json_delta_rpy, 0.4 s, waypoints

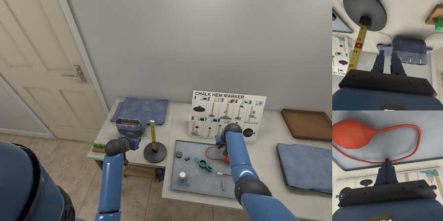R 685 -132 841, 23 5 -97, -21 98 0, 4. L 515 320 948, 71 0 -71, 0 100 0, 22. Base. Camera 107 24 1671, 66 21 -72, 30 -95 0

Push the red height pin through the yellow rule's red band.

{"right": {"position": {"x": 13.2, "y": 2.9, "z": 38.4}, "rotation": {"roll": 0.0, "pitch": -0.1, "yaw": 0.0}, "grip": 0.04}, "left": {"position": {"x": -0.1, "y": -0.1, "z": 0.0}}, "base": {"forward": -0.2, "left": 0.0, "turn_left": 0.0}}
